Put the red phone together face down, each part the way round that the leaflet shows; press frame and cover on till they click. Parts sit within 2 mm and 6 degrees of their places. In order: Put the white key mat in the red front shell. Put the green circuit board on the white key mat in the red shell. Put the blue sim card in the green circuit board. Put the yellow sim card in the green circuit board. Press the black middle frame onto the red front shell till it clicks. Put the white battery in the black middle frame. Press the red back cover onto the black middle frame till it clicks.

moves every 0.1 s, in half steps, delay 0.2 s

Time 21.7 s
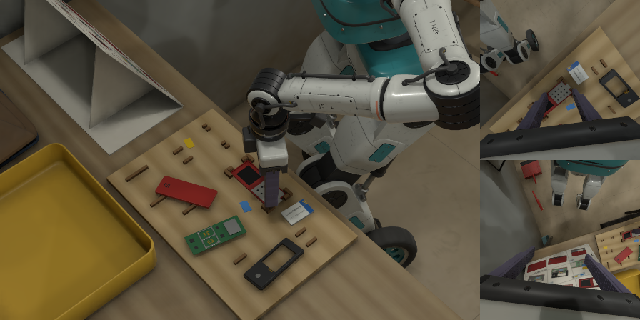C553 R454741573500600500524500403128e465701643 L505809470500600500530500404063e572719446

L502506498502450500500
L500504500500478500500
L500502500500492500500
hold
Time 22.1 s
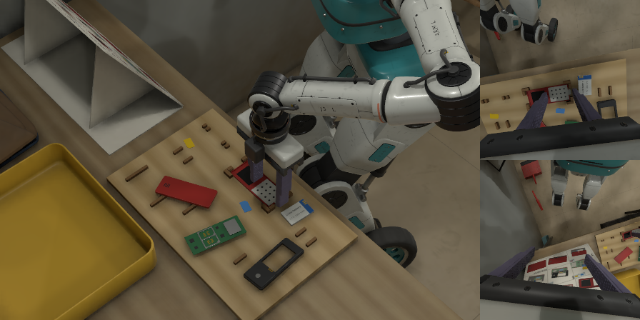C553 R455741573500600500524500403128e465701643 L505810469499600501564501423063e573719446

hold
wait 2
L500504500
L500508500
L500512500
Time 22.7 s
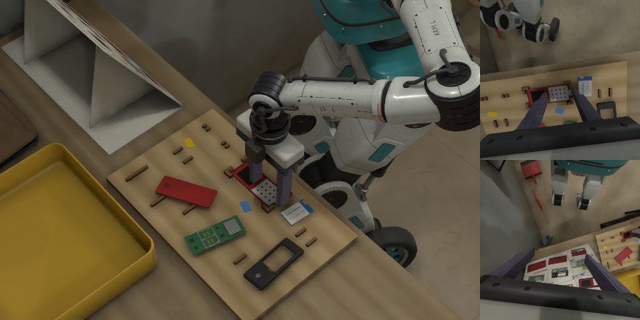C553 R455741573500600500524500403128e465701643 L505810469499600501565501424063e573719446

L500512500
L500508500
L500504500
hold
